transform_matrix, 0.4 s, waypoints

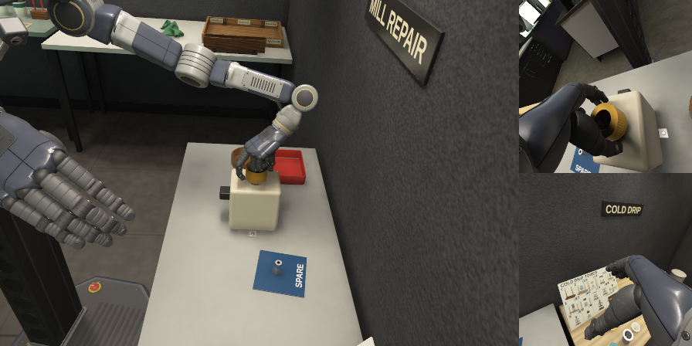R 426 -358 502, 57 25 -78, 69 -67 28, 96, tips 15 -12 123, 21 106 124, 4 106 125, -13 107 122, -28 104 102. L 541 169 183, 0 0 -100, 82 57 0, 73, tips 15 -4 125, 24 -92 126, 6 -92 126, -10 -40 66, -21 -39 59. Base. Camera 632 -660 800, -8 80 -60, 99 15 7
right matrix: 0.455 0.686 0.568 0.426 0.698 -0.670 0.250 -0.358 0.553 0.283 -0.784 0.502; gripper: 0.096; thumb: 0.015 -0.012 0.123; index: 0.021 0.106 0.124; middle: 0.004 0.106 0.125; ring: -0.013 0.107 0.122; little: -0.028 0.104 0.102
left matrix: -0.570 0.821 -0.003 0.541 0.821 0.570 0.003 0.169 0.004 -0.001 -1.000 0.183; gripper: 0.073; thumb: 0.015 -0.004 0.125; index: 0.024 -0.092 0.126; middle: 0.006 -0.092 0.126; ring: -0.010 -0.040 0.066; little: -0.021 -0.039 0.059
base: 0.000 0.000 0.000

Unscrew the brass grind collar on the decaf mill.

right matrix: 0.454 0.686 0.569 0.426 0.699 -0.670 0.250 -0.358 0.553 0.284 -0.784 0.502
left matrix: -0.571 0.821 -0.001 0.542 0.821 0.571 -0.003 0.168 -0.002 -0.002 -1.000 0.183; gripper: 0.070; thumb: 0.015 -0.004 0.124; index: 0.024 -0.087 0.126; middle: 0.006 -0.089 0.125; little: -0.021 -0.039 0.060
